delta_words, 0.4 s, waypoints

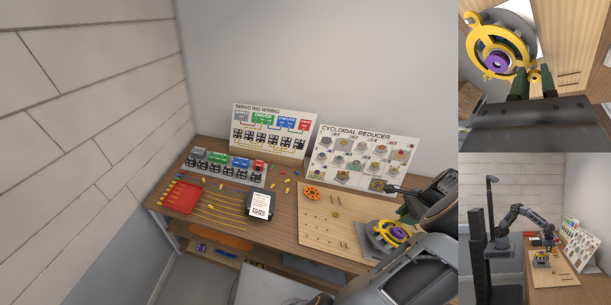R 633 550 266, 0 100 -1, 38 1 93, 23. Base. Head 18 42. Camera 697, 0 67 74, 100 0 0

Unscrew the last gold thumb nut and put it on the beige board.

R right 39 down 4 away 62 cw 4 close 4 B500500500
